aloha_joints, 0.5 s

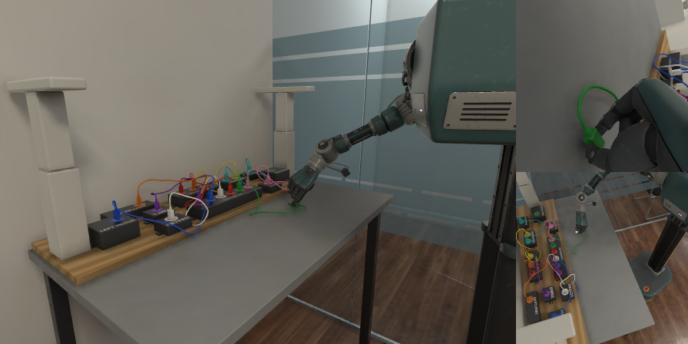R joints -22 72 -7 91 -60 37 63, 415 -412 24, 44 -12 -89, 23 97 -2, 5, tips 16 33 124, 15 59 126, 6 45 64, -10 43 57, -22 42 51. Torso joints 752. Base. Camera 209 668 402, 30 -93 -23, -95 -31 -1
[-0.383, 1.259, -0.122, 1.589, -1.046, 0.644, 1.100, 0.05, 0.016, 0.033, 0.124, 0.015, 0.059, 0.126, 0.006, 0.045, 0.064, -0.010, 0.043, 0.057, -0.022, 0.042, 0.051, 0.752, 0.000, 0.000, 0.000]

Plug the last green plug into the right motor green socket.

[-0.004, 1.141, -0.296, 1.347, -1.117, 1.106, 0.817, 0.00, 0.016, 0.041, 0.122, 0.017, 0.051, 0.123, 0.006, 0.045, 0.064, -0.011, 0.043, 0.057, -0.022, 0.042, 0.051, 0.752, 0.000, 0.000, 0.001]
